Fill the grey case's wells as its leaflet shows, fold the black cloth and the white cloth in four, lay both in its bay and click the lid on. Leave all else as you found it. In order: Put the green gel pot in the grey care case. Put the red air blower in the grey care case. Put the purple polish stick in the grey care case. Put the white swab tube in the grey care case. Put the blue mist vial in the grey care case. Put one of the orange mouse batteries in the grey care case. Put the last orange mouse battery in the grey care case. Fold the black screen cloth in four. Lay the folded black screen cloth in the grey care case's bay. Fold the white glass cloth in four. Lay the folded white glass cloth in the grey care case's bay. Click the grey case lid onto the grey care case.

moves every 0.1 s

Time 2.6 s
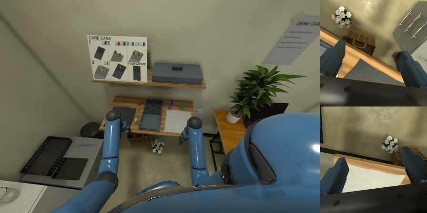C550 R549688331500600500405500469094e549655255 L435688343500600500405500469094e443647265

hold
R496502507503501501500 L498502498503500501500
R490505519508502502500 L494506494508501502500
R486508528512502503500 L491509490512502503500
R483510534514503504500 L489510488514502504500
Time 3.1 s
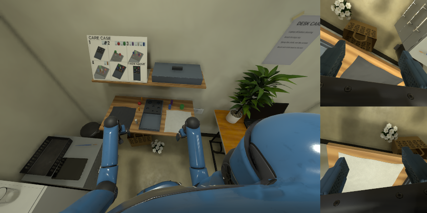C550 R544691340497599513404501472094e549655255 L432691340497599514404501471094e443650256

R482510537515503504500 L488510488515502505500
R481510538516503504500 L488511488515503505500
R481510538517503505500 L489511488515503504500
R482509538516503505500 L489510489515502504500
R484507533514503504500 L490508490514502504500
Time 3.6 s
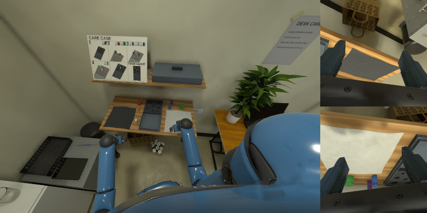C550 R534697361491591541403500478094e549655258 L426697334490591541403500475094e445655233

R488506525511503503500 L492506492511502503500
R493504515507501502500 L495504495506501502500
R497501507504500501500
hold
L501500500
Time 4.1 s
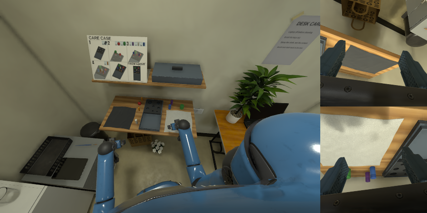C550 R531698367490586549402500479094e549655259 L424698332488587548403500477094e446655225

hold
hold
hold
B503501497
B508504493
B513506489
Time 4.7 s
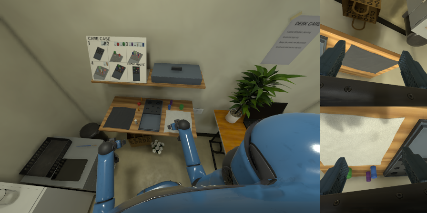C550 R531698367490586549402500479094e548655260 L424698332488587548403500477094e446655226

B517508486
B521510482
B525512477
B529513474
B533514472
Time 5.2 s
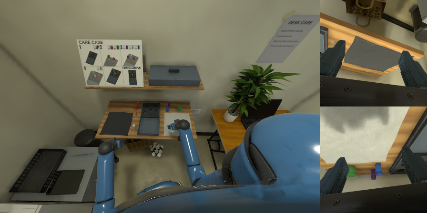C550 R531698367490586549402500479094e549655259 L424698332488587548403500477094e446655226

B535515470
B537516467
B538517466
B539517466
B539517466
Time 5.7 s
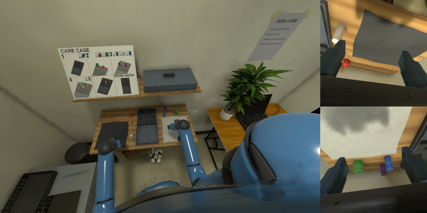C550 R531698367490586549402500479094e549655259 L424699332489587548403500477094e447655225

B539517466
B538517467
B536516468
B534515470
B531514473
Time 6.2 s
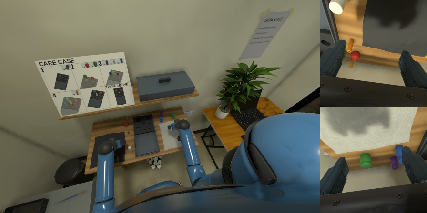C550 R531698367490586549402500479094e549655259 L424699332489587548403500477094e447655225

L501499499501500500500 B527512476
B523510480
B519509484
B514507487
B510504491
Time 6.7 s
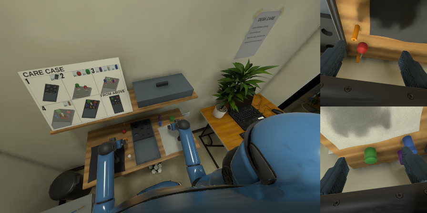C550 R531699366490587549402500479094e549655258 L424699331489587549403500477094e447655224

B505502496
hold
hold
hold
hold
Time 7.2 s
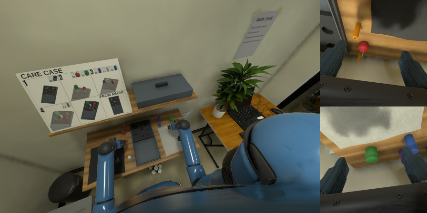C550 R531698367490586549402500479094e548655259 L424698332489586549403500477094e446655225

hold
R499501503500500500474 L499501503500500500468
R499505515 L500505517500501500500
R500509528500501500500 L500509532
R500513538500502500500 L499512544500502500500
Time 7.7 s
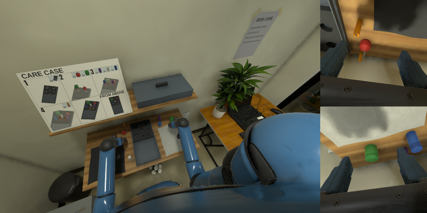C550 R531700374490586549402500480071e548655266 L424701340489586549403500478083e445655233

R499515543500502500500 L498514548
R498512537 L499512542500501500500
R499508526500501500500 L500509530500501500500
R500503512 L500503515500501500500
L500499503
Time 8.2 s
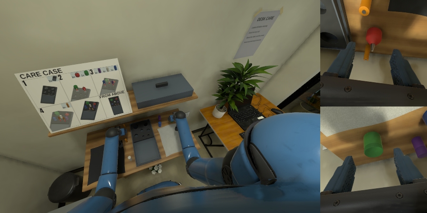C550 R531707389491587549402500482068e546653280 L424707358490587549402500480062e442652250

R500499497500500500500
hold
hold
R500500501
R500500502
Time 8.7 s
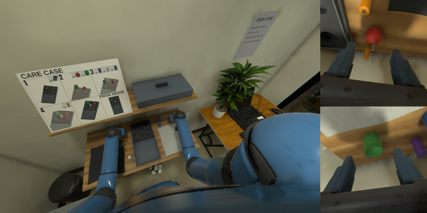C550 R531706389491587549402500482068e546653281 L424706358490587549402500480062e442652250

L500500500
L500500500
hold
hold
hold
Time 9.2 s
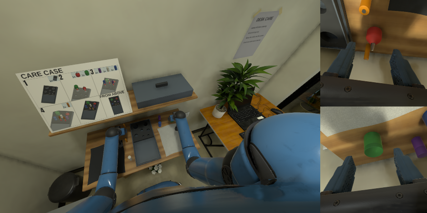C550 R531706390491587549402500482068e546653282 L424707358490587549402500480062e442652251

R499508507 L492497497
R498515514 L484494495
R497518516 L484494495
R497518516 L487496496
R498516514 L492498497
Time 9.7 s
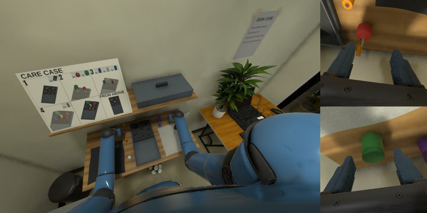C550 R530714397491587549402500482068e545650289 L417704356490587549402500480062e441652250

R498513512
R499507507
hold
hold
R500500499500500500460
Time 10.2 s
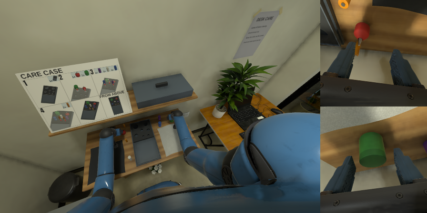C550 R529718400491587549402500482068e544649294 L417704356490587549402500480062e441652249

R500500499500500500460 L500499500
R500500500500500500460
hold
R500499500500500500460
R500499499500500500460
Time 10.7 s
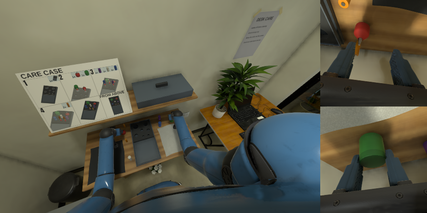C550 R529718400491587549402500482041e544649294 L417704356490587549402500480062e441652249

R500497499500500500490
R500484497500500500490
R501471492500500500490
R505475476
R506487459
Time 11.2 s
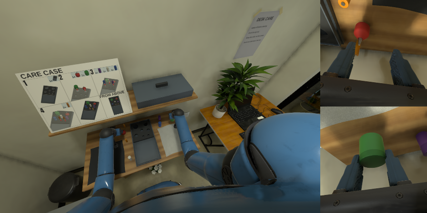C550 R530709394491587549402500482041e545651286 L417704356490587549402500480062e441652249

R499495453500499500500
R487499457500497500500
R469501471500494500500
R454501486500492500500
R448500494500491500500
